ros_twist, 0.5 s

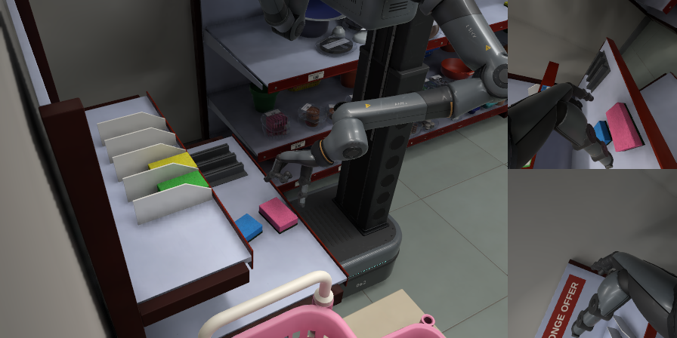R 544 -86 555, 70 70 15, 71 -67 -20, 96, tips 17 -13 122, 29 106 124, 6 107 125, -18 107 121. L 443 300 97, 48 13 -87, -37 93 -7, 71, tips 17 13 122, 29 -105 124, 6 -44 75, -13 -40 67. Camera 884 1040 898, -33 -68 -65, -90 43 0

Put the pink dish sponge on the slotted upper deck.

right_twist: {linear: {x: 0.000, y: 0.000, z: 0.000}, angular: {x: 0.00, y: 0.00, z: 0.00}}
right_gripper: {position: 0.096}
right_thumb: {thumb_x: 0.000, thumb_y: 0.000, thumb_z: 0.000}
right_index: {index_x: 0.000, index_y: 0.000, index_z: 0.000}
right_middle: {middle_x: 0.000, middle_y: 0.000, middle_z: 0.000}
right_ring: {ring_x: 0.000, ring_y: 0.000, ring_z: 0.000}
left_twist: {linear: {x: 0.002, y: 0.005, z: -0.046}, angular: {x: 0.00, y: 0.01, z: -0.06}}
left_gripper: {position: 0.071}
left_thumb: {thumb_x: 0.000, thumb_y: 0.000, thumb_z: 0.000}
left_index: {index_x: 0.000, index_y: 0.000, index_z: 0.000}
left_middle: {middle_x: 0.000, middle_y: 0.000, middle_z: 0.000}
left_ring: {ring_x: 0.000, ring_y: 0.000, ring_z: 0.000}
